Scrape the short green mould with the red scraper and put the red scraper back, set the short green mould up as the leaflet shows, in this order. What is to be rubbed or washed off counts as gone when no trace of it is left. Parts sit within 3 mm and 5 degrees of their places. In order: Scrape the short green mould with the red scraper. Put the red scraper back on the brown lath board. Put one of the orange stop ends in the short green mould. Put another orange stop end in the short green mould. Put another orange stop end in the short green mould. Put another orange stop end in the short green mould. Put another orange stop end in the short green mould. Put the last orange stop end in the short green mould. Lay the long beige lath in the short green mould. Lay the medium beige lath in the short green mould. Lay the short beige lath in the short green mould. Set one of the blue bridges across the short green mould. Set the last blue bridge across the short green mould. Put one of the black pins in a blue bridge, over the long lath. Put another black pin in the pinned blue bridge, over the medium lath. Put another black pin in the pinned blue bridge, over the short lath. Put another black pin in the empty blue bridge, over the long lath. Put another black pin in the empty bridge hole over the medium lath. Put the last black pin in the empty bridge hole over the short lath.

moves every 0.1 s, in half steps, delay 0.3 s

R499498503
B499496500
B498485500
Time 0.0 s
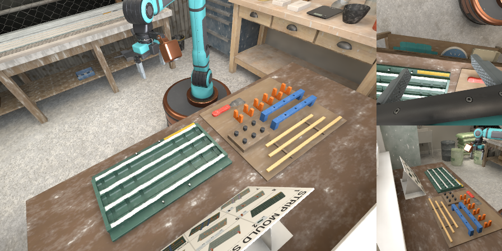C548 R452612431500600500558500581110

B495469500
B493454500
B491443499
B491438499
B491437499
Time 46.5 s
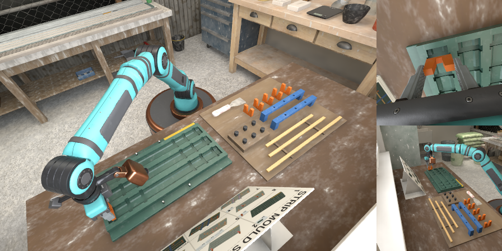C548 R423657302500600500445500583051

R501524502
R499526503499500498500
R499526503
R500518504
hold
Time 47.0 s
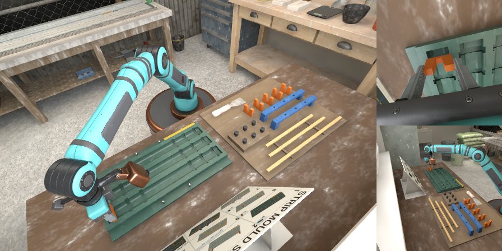C548 R423660302500600500445500583051

hold
hold
R501500502500500500510
R501500502500500500506
hold
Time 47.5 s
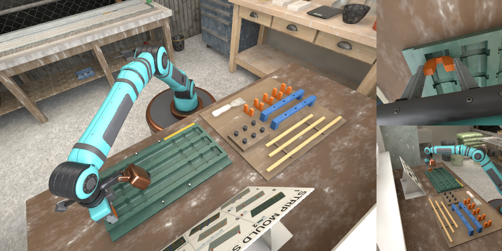C548 R423663302501600500445500583051

R499496503
R499492503
R499478503
R502462506
R521444520
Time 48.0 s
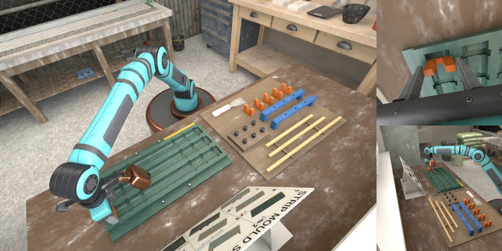C548 R423664302501600500445500583057

R542436539
R571446564
R594462583
R610482596500498500500
R615492600
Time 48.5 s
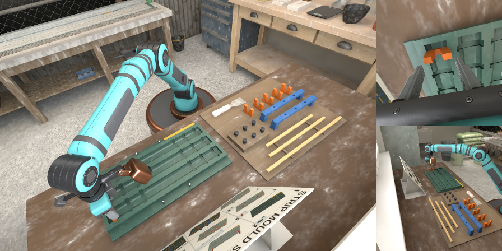C548 R428655306501600500445500583057

R615496605
R614498603
R615498605
R616500602
R616498602500498500500
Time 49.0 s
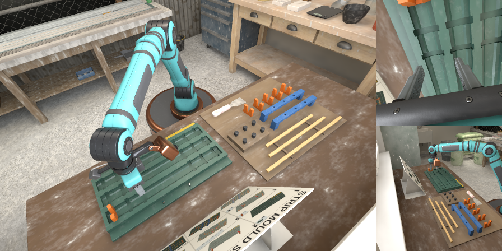C548 R447653322500600500444500583057

R616498602
R617498604
R617498604501498497500
R615500605
R614500603501498497500
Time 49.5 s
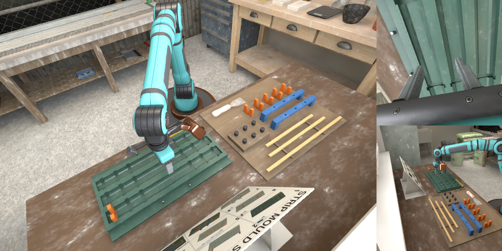C548 R471654343499600500444500583057

R616500602
R616500602500498500500
R616500602
R616500602
R616498602
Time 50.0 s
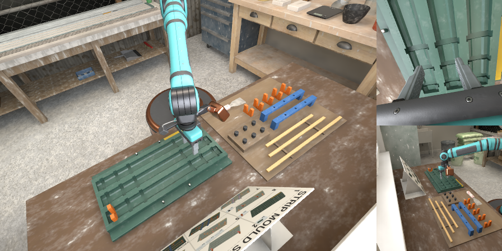C548 R493654363500600500443500582057

R616498602501498497500
R614498603
R615500605
R617500604
R616500602500498500500
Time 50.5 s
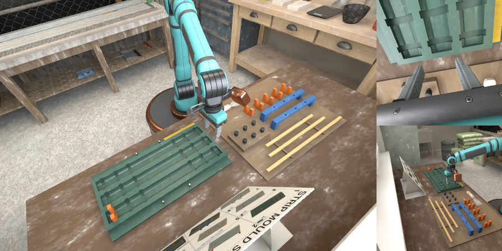C548 R513655380500600500442500582057

R616500602
R616498602
R615500600
R612498597501498497500
R600498587
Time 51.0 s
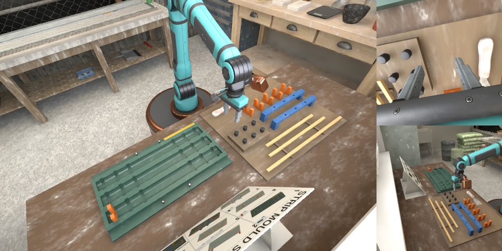C548 R535655399499600500442500581057

R584498574
R554500549
R530498527
hold
hold
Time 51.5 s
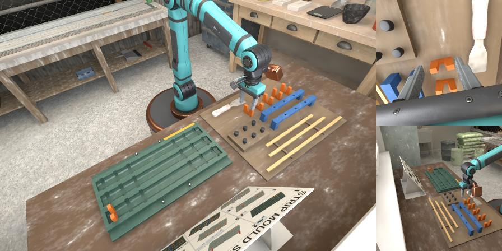C548 R554656416499600500441500581057

hold
hold
R501516502500500500505
R501534504
R501550504
R500550504
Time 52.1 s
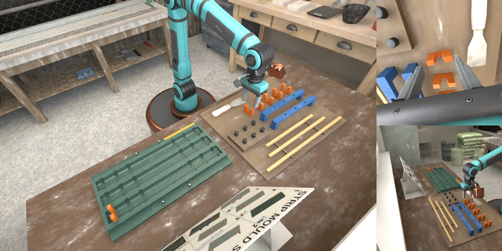C548 R557656418500600500441500581057

R499536503
hold
hold
hold
hold
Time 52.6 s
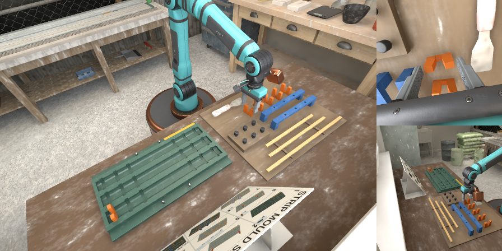C548 R557663419500600500441500581062

R499498503500500500460
R499498503500500500460
R499498503500500500460
R499498503500500500490
R498498501500500500490
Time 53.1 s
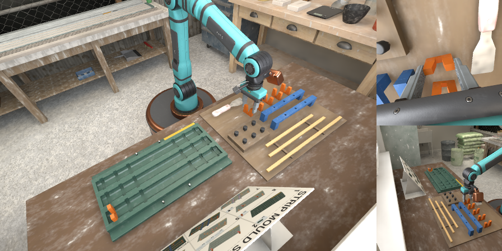C548 R557664419500600500441500581051

R498498501500500500490
R500494500
R501482502
R498462501
R493434494
R482412481
R462414453
R440430425500502500500
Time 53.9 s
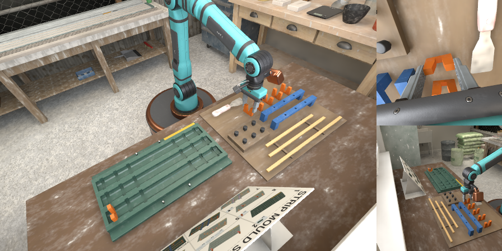C548 R557663419500600500441500581051

R420456403
R411476389498504501500
R406490384
R406496383498504501500
R405498381
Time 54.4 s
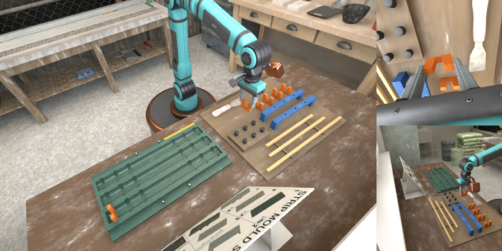C548 R548649407501600501441500581051

R405498381499504503500
R404500383499504503500
R406502383
R408512388498504501500
R415524396
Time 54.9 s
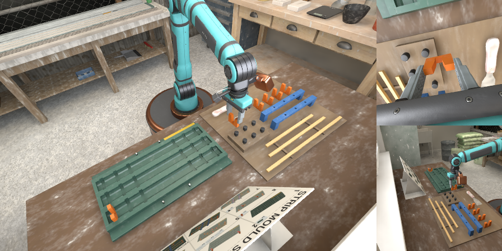C548 R533648386501600501443500582051

R433540419
R454550445
R475542471
hold
hold
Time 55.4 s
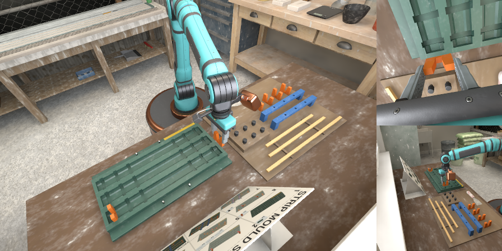C548 R515652364501600501445500583051

hold
hold
R499504503
R497510503
R497518503
R499524503
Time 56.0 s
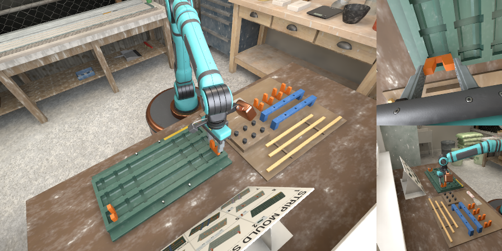C548 R513657361500600500445500583051

R499528503
R499530503
R499522503
hold
hold
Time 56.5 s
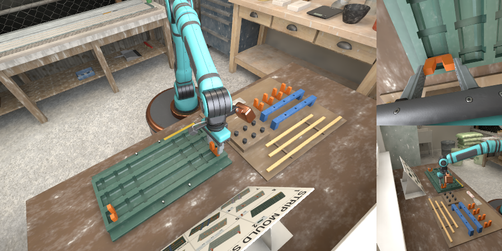C548 R513661361500600500445500583051

hold
R501500502500500500510
R501500502500500500506
hold
hold
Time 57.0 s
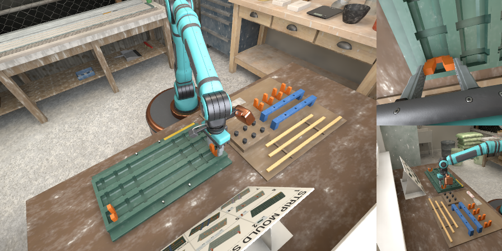C548 R513663361500600500445500583052

R499486503
R499470503
R510452515
R530438538
R557442568500502500500
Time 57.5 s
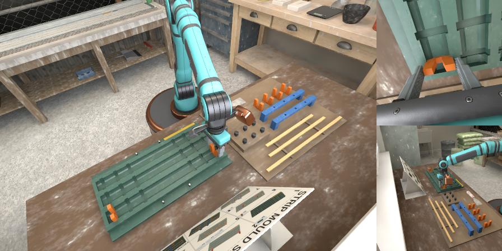C548 R513663361500600500445500583057

R580458593
R596478610500504500500
R603492618
R605498622
R605500622499502498500
